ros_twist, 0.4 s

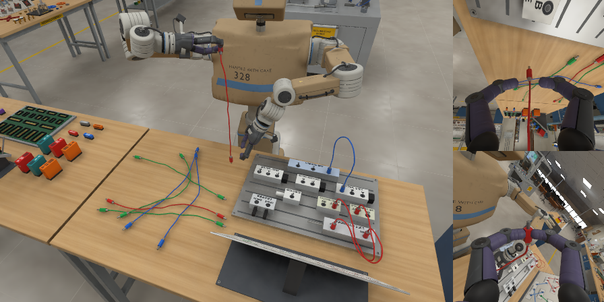R 355 -87 528, -42 88 -20, 64 45 62, 6, tips 0 -12 129, 0 11 130. L 384 -26 122, 1 -45 -89, 100 9 -3, 31, tips 0 24 130, 0 -23 131. Base. Camera 1177 97 871, -72 -16 -68, -19 98 -4

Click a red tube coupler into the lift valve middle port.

right_twist: {linear: {x: 0.000, y: -0.001, z: 0.000}, angular: {x: 0.00, y: 0.00, z: 0.00}}
right_gripper: {position: 0.000}
right_thumb: {thumb_x: 0.000, thumb_y: 0.000, thumb_z: 0.000}
right_index: {index_x: 0.000, index_y: 0.000, index_z: 0.000}
left_twist: {linear: {x: 0.002, y: -0.078, z: -0.091}, angular: {x: 0.02, y: 0.03, z: 0.07}}
left_gripper: {position: 0.031}
left_thumb: {thumb_x: 0.000, thumb_y: 0.000, thumb_z: 0.000}
left_index: {index_x: 0.000, index_y: 0.000, index_z: 0.000}
cmd_vel: {linear: {x: 0.000, y: 0.000}, angular: {z: 0.000}}
